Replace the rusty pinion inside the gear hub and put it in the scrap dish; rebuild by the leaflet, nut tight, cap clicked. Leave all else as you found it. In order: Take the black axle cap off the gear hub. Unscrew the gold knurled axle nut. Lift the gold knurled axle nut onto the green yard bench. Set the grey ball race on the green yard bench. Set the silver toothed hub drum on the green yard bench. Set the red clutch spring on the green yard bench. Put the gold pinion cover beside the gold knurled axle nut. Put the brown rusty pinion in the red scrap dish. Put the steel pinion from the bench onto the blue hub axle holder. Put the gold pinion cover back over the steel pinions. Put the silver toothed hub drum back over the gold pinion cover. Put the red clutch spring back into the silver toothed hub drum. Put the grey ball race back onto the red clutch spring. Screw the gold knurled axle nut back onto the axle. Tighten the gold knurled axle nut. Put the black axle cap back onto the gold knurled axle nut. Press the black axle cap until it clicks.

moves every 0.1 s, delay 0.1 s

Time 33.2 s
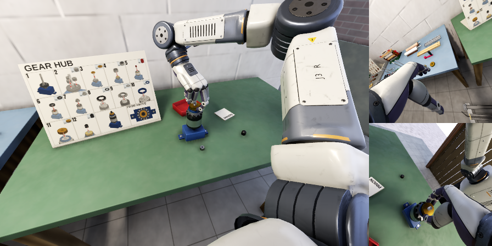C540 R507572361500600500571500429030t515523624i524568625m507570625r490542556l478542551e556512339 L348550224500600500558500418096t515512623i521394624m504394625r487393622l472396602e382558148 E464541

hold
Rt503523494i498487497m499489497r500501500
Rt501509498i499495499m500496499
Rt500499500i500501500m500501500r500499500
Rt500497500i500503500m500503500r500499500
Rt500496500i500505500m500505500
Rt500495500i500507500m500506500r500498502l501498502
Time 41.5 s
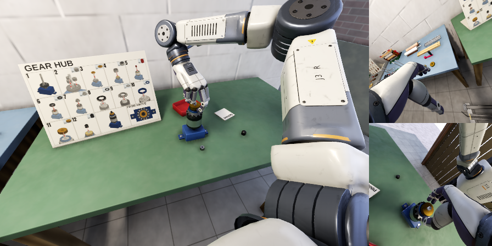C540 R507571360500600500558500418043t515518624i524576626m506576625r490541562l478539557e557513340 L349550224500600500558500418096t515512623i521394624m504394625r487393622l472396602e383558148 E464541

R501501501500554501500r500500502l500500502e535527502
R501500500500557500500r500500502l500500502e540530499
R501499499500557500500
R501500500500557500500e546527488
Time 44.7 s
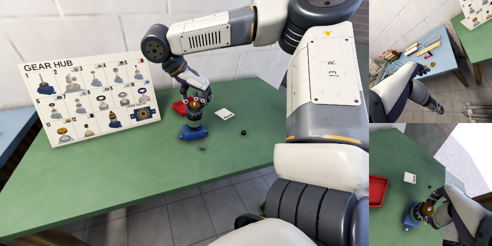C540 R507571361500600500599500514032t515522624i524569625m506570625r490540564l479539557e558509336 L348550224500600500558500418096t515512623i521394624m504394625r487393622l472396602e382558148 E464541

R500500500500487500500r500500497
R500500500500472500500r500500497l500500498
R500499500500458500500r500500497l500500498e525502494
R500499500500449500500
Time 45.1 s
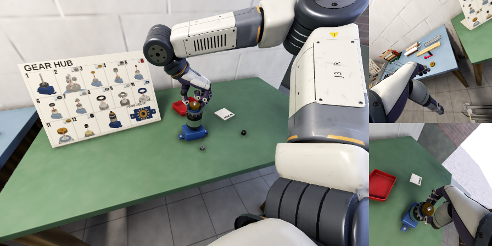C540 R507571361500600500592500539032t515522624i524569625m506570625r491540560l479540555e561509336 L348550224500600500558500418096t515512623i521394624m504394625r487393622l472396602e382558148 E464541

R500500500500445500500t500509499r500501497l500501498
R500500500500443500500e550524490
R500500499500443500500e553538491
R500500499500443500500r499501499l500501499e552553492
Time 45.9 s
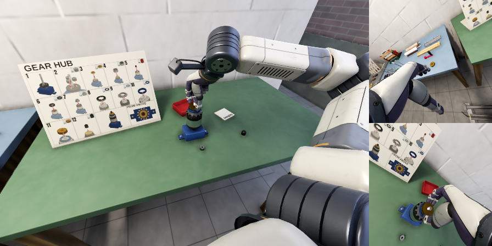C540 R507572361501600500460500592032t515523624i524569625m506570625r490542556l478542551e596536328 L348550224500600500558500418096t515512623i521394624m504394625r487393622l472396602e382558148 E464541

R501500500499445500500
R501500500499446501500t499512497
R501500500499446501500
R501500500499445500500
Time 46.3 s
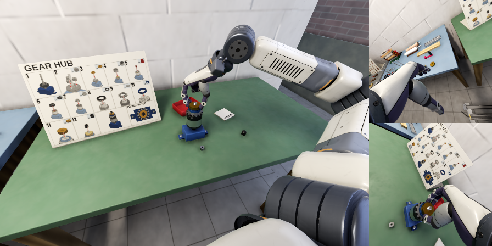C540 R507571361501600501408500538031t516523624i525569625m506570625r490543556l478542551e603546324 L348550224500600500558500418096t515512623i521394624m504394625r487393622l472396602e382558148 E464541

R501500500499445500500e481481515
R500500500499443500500
R501500500499443500500
R501500500498442499500e459476526
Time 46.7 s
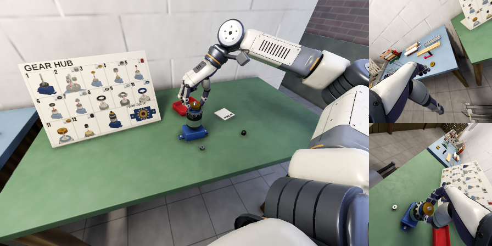C540 R507571361500600502407501463031t515523624i525569625m506570625r490543556l478542551e597540329 L349550224500600500558500418096t515512623i521394624m504394625r487393622l472396602e382558148 E464541

R500500500498442499500
R500500500499442499500
R500500500499442499500e452485521
R500500500499442499500e454483516
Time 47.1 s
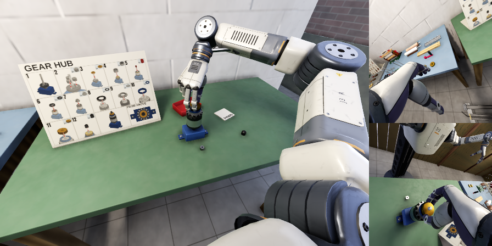C540 R507572361499600501463501407031t514523624i525569625m506570625r490543556l478542551e581533339 L348550224500600500558500418096t515512623i521394624m504394625r487393622l472396602e382558148 E464541

R500500500499444499500t500507499i499494499m500495499e459480510
R499500500500448499500t500509499i499493499e462466500
R500500500500452499500t500505499i499497499m500497499e466455491
R500499500500457500500t500501500i500499500m500499500e472459488
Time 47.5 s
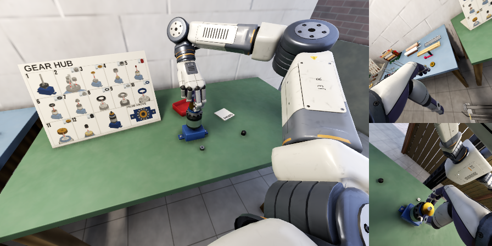C540 R507571360500600500538500407032t514522624i525569625m506570625r490543556l478542551e564524342 L348550224500600500558500418096t515512623i521394624m504394625r487393622l472396602e382558148 E464541

R500500500500466500500t500499500i500502500m500502500e481473491
R500500501500481500500t500497500i500504500m500504500
Rt499497500i500504500m500505500
Rm500503500
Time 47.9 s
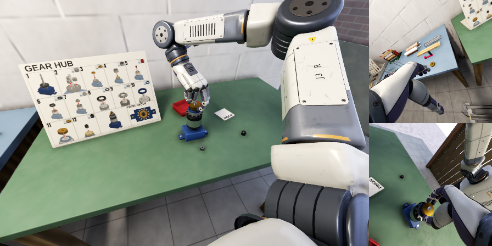C540 R507571361500600500571500429037t515520624i524572625m506573625r490543556l478542551e556512339 L348550224500600500558500418096t515512623i521394624m504394625r487393622l472396602e383558148 E464541

Rt500499500i500503500m500502500r500498503l501498502
R500500499500501500500r500496505l501497503
R500500499500512500500i499502500r500499505l500499504e505506502
R500500500500526500500r500500503l500499503e512516505
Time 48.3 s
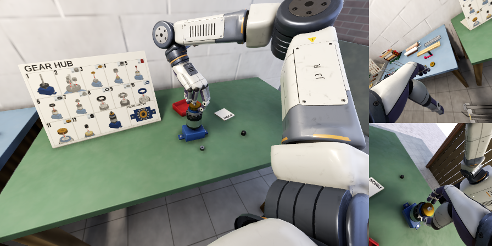C540 R507571361500600500569500428042t514518624i524575625m506575625r490540559l479539554e556512339 L348550224500600500558500418096t515512623i521394624m504394625r487393622l472396602e383558148 E464541

R500501501500540500500r500500502e520521506
R500501501500550500500r500500502l500500502e529525504
R501500500500556500500r500500502l500500502e537528501
R501500499500557500500r500500502e543529496
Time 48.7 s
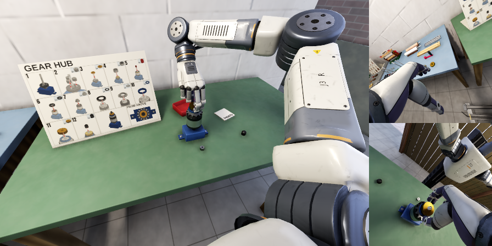C540 R507572361500600500517500401042t514518624i524576626m506575625r490541563l478539557e563520341 L348550224500600500558500418096t515512623i521394624m504394625r487393622l472396602e382558148 E464541

R501499500500558501500r500500502l501500502e547528490
R500499500500558501500r500500502
R500500500500557501500l501500502e547527481
R500500499500557500500r500499501l500500501
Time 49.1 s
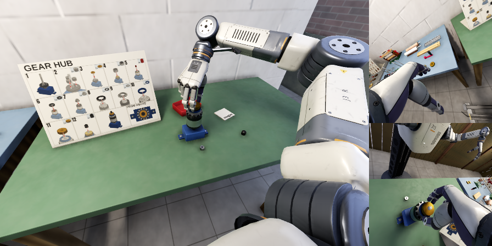C540 R507571361500600500440500420042t514518624i524576626m506575625r490541565l479539559e581530337 L348550224500600500558500418096t515512623i521394624m504394625r487393622l472396602e382558148 E464541

R500500500501557500500
R500499500501557500500
R500499499501557501500
R500500499500555501500
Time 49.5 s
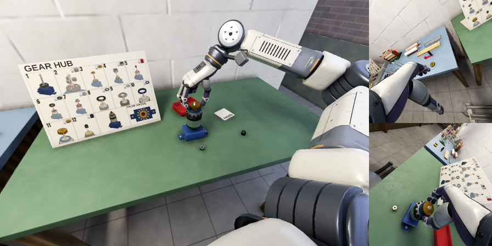C540 R507572361501600500401501487042t514518624i524576626m506575625r490540566l479539560e597541329 L348550224500600500558500418096t515512623i521394624m504394625r487393622l472396602e382558148 E464541

R499500499500554501500
R499500500500553500500
R499499500500553500500e498492501
R499500500500553500500
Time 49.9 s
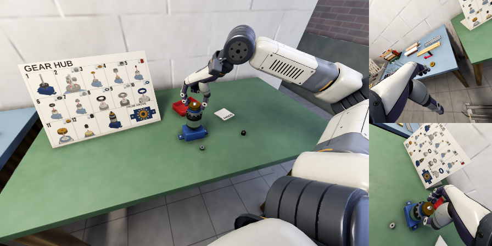C540 R507572360501600500419501559042t514518624i524576626m506575625r490540566l479539560e603546324 L348550224500600500558500418096t515512623i521394624m504394625r487393622l472396602e382558148 E464541

R500500501500555500500
R500500501500556500500e471460516
R499500501500558500500
R499499500501558500500
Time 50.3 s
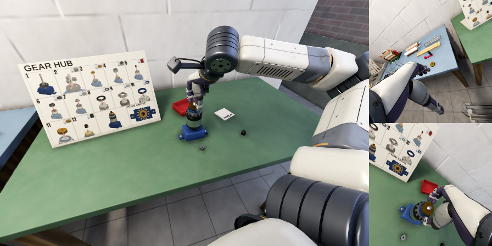C540 R507571360500600499483500599042t514518624i524576626m506575625r490540566l479539560e596536328 L348550224500600500558500418096t515512623i521394624m504394625r487393622l472396602e382558148 E464541

R499500500500557499500e448455516
R500500500499558499500e446458512
R500500501499558499500
R500501500500558499500e453479509
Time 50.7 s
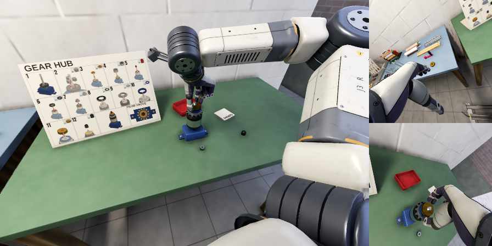C540 R507571361499600500559500581042t514518624i524576626m506575625r490540566l479539560e577518334 L348550224500600500558500418096t515512623i521394624m504394625r487393622l472396602e382558148 E464541

R500501500500554499500t501505500i500495500m500495500e460483505
R500500500500547500500e469483500
R500500500500534500500i500495500m500495500e478484497
R500499500500517500500t500498500i500494500m500495500
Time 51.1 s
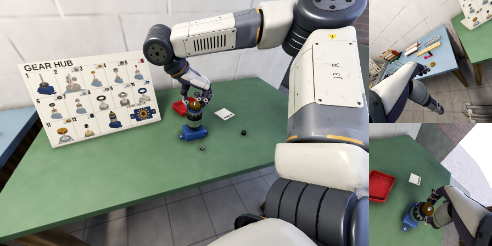C540 R507571361500600501597500523035t515521624i524572626m506571625r490540566l479539560e561511336 L349550224500600500558500418096t515512623i521394624m504394625r487393622l472396602e383558148 E464541

Rt500498500m500499500
Rt501505499i500498499m500498499
Rt501512498i499496498m500496498r500501498l500500498
R499500499500500500500r500500497l501500497
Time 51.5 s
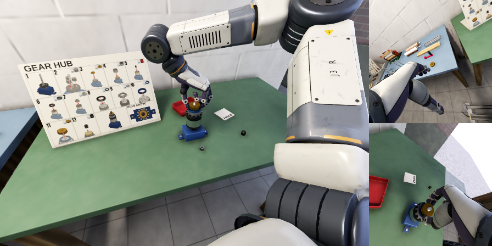C540 R507571361500600500599500514034t515521624i524569625m506570625r490540566l479539560e558508336 L348550224500600500558500418096t515512623i521394624m504394625r487393622l472396602e382558148 E464541

Rt501509499i499495499m500496499r500500497
R500500500500494500500t501509498i499494499m500494498r500500497l501501497
R500500500500480500500r500500497
R500500500500465500500t500510498r500500497l500500498
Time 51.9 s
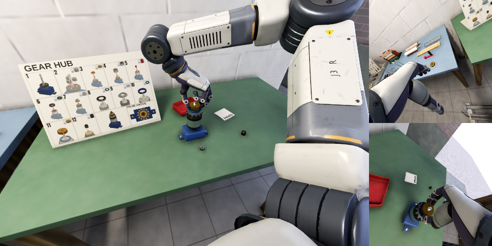C540 R507572361500600500598500520032t515522624i524569625m506570625r490540562l479540556e559508336 L348550224500600500558500418096t515512623i521394624m504394625r487393622l472396602e382558148 E464541

R500500500500452500500r500500497l500500498e530505493
R500500500500445500500l500500498
R500500500500443500500t500511498r500501497l500501498
R500500500500443500500t500512498i499493499l500501498
